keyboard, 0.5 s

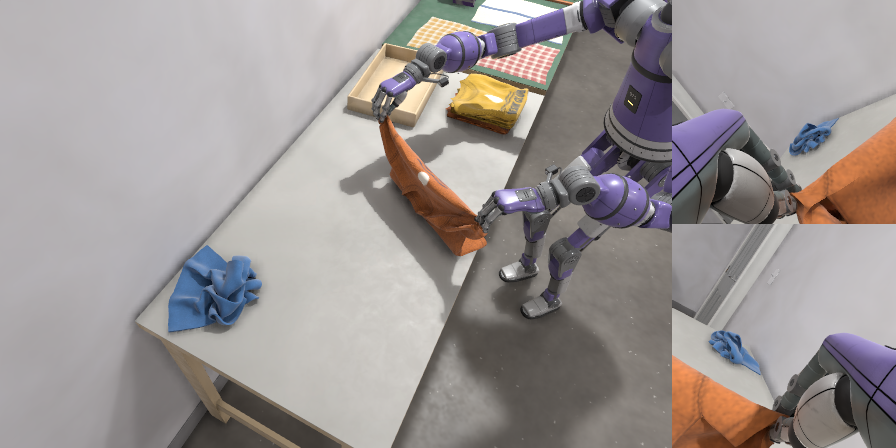R 133 888 1121, -40 87 -29, -70 -49 -51, 0, tips 14 41 124, 22 51 126, 5 51 125, -12 47 122. L 354 888 724, -49 87 -5, 87 49 9, 0, tips 14 -44 123, 23 -54 127, 5 -44 123, -13 -47 122. Base. Camera 1091, 0 78 63, 100 0 0

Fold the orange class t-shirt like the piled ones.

R> a2 f6 s1 L> a2 f6 s1
